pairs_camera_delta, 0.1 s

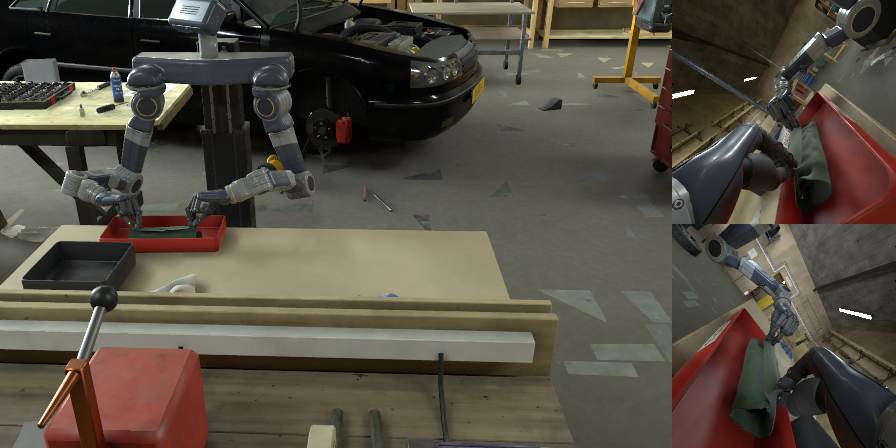R -610 4 2014, 47 88 -2, 85 -46 -26, 0, tips 14 40 125, 21 50 125, 6 50 127, -10 43 56, -22 42 51. L -436 -5 2018, -50 87 2, 86 48 18, 0, tips 15 -41 125, 26 -48 125, 7 -52 128, -10 -43 56, -22 -42 51. Base. Camera 1744, -1 -90 -43

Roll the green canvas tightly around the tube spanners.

R: position x=-6 y=+0 z=-1 rotation rx=-0.1 ry=+0.3 rz=+0.7 thumb thumb_x=+4 thumb_y=+29 thumb_z=-13 index index_x=-2 index_y=-14 index_z=-6 middle middle_x=-3 middle_y=-17 middle_z=-10 ring ring_x=+0 ring_y=+0 ring_z=+0 little little_x=+0 little_y=+0 little_z=+0 | L: position x=+5 y=+1 z=-1 rotation rx=+0.0 ry=-0.1 rz=-0.6 thumb thumb_x=+3 thumb_y=-28 thumb_z=-13 index index_x=-7 index_y=+12 index_z=-6 middle middle_x=-3 middle_y=+17 middle_z=-9 ring ring_x=+0 ring_y=+0 ring_z=+0 little little_x=+1 little_y=+1 little_z=+0 | base forward=+0 left=+0 turn_left=+0.0
